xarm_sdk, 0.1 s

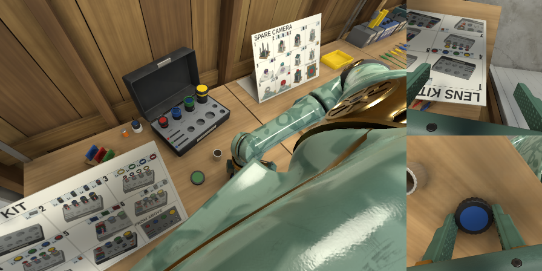R 203 -307 815, 0 0 -100, -73 68 0, 46. L 363 268 1127, 0 1 -100, 30 95 1, 110. Base. Head -42 55. Camera 94 -48 1444, 43 -38 -82, -67 -74 0
right.set_servo_cartesian([203.0, -307.5, 814.5, 179.8, 0.0, -133.1])
right.set_gripper_position(353)
left.set_servo_cartesian([362.6, 267.6, 1127.1, 179.7, -0.4, 162.7])
left.set_gripper_position(850)
base.move(0.0, 0.0, 0.0)
head.move(-42.0, 55.0)

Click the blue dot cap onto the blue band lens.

right.set_servo_cartesian([203.5, -307.8, 820.9, 179.9, 0.1, -133.1])
right.set_gripper_position(276)
head.move(-41.9, 54.9)
